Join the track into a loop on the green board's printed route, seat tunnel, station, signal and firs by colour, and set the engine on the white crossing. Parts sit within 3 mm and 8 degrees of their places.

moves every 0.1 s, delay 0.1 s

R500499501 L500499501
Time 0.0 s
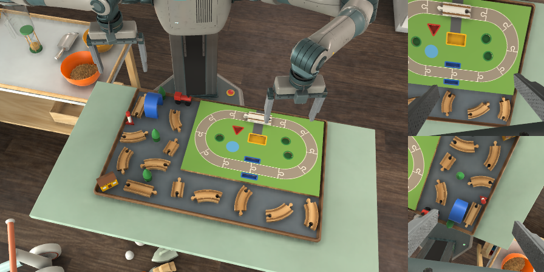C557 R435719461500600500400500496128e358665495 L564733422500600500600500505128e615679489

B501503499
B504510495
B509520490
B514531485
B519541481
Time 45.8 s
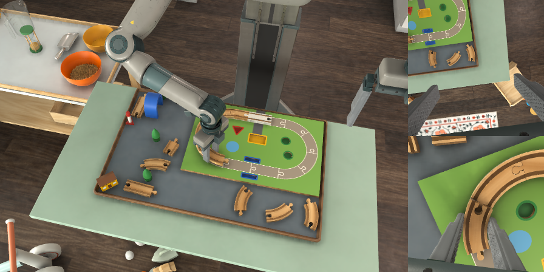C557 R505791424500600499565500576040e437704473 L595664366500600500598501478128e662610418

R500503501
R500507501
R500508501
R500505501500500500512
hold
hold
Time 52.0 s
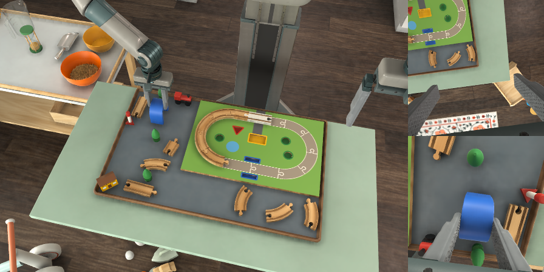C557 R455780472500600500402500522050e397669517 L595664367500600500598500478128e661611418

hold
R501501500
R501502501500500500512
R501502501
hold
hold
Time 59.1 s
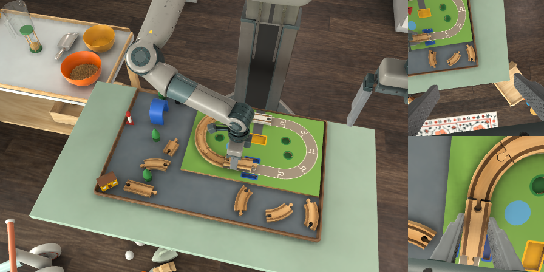C557 R526789416500600500522500597039e454703459 L595664367500600500598501478128e662610418

hold
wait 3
R498499501
hold
hold
hold
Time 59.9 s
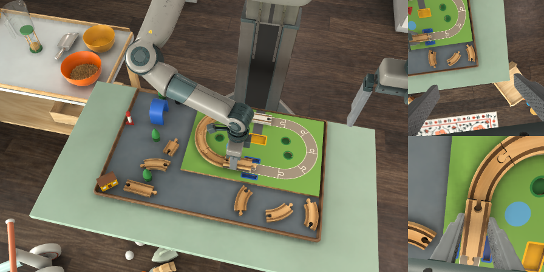C557 R525789416500600500522500597039e454703459 L595664366499600500598501478128e662610418

R500499501500500501500
R500500501501501501500
R500502501
R499504501
hold
hold
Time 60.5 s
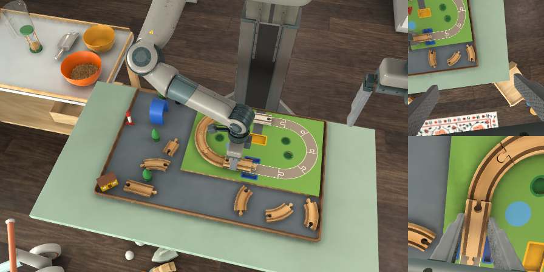C557 R525790415499600501523499597039e455704459 L595664366499600500598501478128e662610418

hold
hold
R500504502499500500500
R499507502499500499500
R499508502
R499505501499500499513
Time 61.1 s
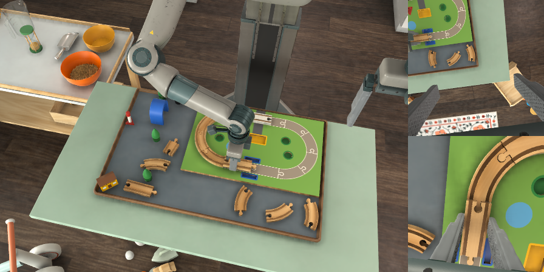C557 R525792416500600500523500597039e455705460 L595664366499600500598501478128e662610418

hold
hold
hold
hold
R499495501
R497489501
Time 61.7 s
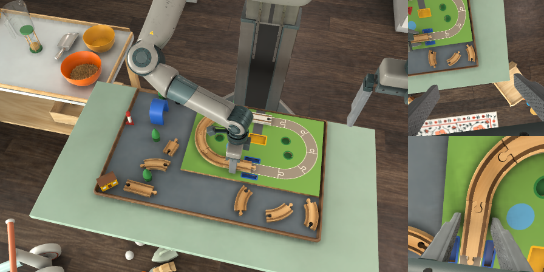C557 R525793416500600500523500597052e455705460 L595664366499600500598501478128e662610418

R491475499
R482462497500500500497
R466455493500501500500
R451457490
R437469487
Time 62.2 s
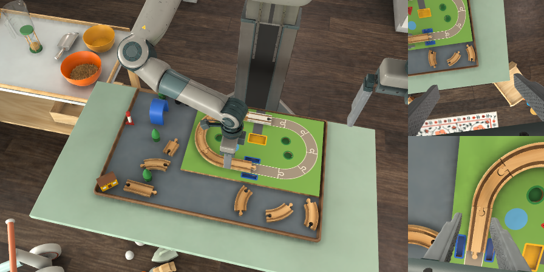C557 R516779413500600499524501597049e445697460 L595664366499600500598501478128e662610418

R429482485501501500500
R424492483
R423497483500502500500
R423498483
R423498483500502501500
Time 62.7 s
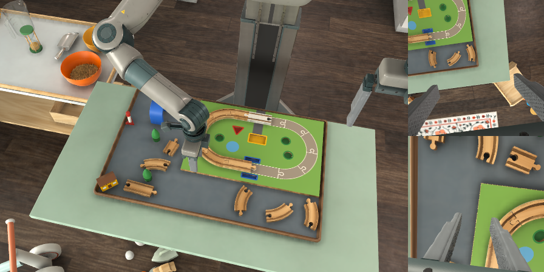C557 R485775406501600500526500597049e429688468 L595664366500600500598501478128e662610418

R423499484
R423499484500501501500
R424499484
R427499484499501500500
R435501486
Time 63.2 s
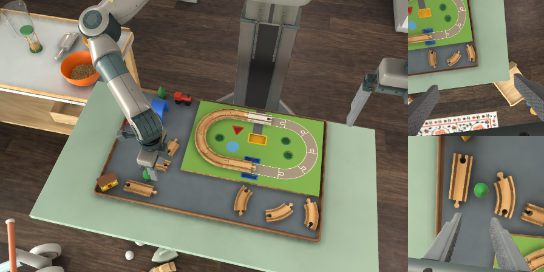C557 R454775398500600500527500596049e421683474 L595664367500600500598500478128e662610418

R448505489500502500500
R465514493500501501500
R479524495
R491532499
R497533500
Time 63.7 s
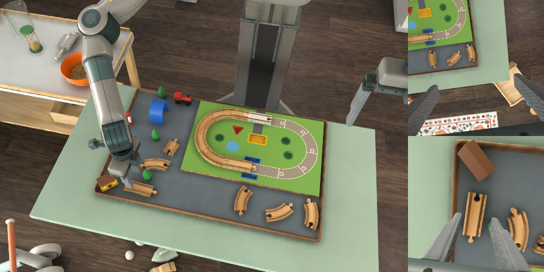C557 R438782394500600501528499596049e423685473 L595664367500600500598500478128e662610418

R500526501
R500517501
hold
hold
hold
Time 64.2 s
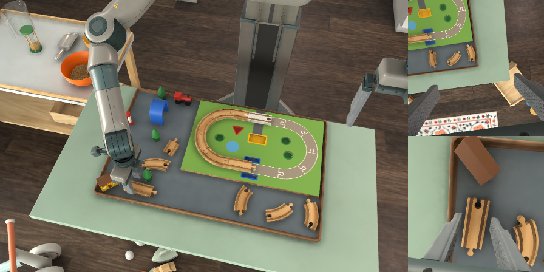C557 R438790394500600500528500596049e426689472 L595664367500600500598500478128e662610418

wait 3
R501499501
hold
hold
R502502501
R502506501
R501513501
R500516501
R500514501
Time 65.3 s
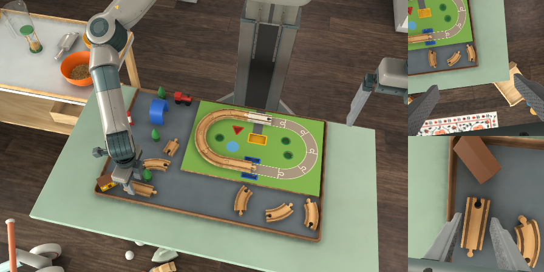C557 R439792394500600500528500596049e427691472 L595664367500600500598500478128e662610418

R501509500
R501504501
R501501501500500500460
R500500502500500500460
R500499501500500500490
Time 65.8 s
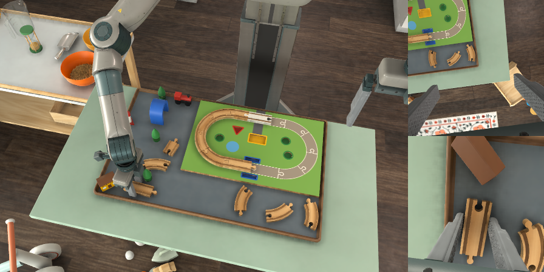C557 R439796394500600500528500596039e429692471 L595664367500600500598500478128e662610418

R500499501500500500490
R500499501500500500490
R500496501
R500490501
R500475501
R501461501
R503450501
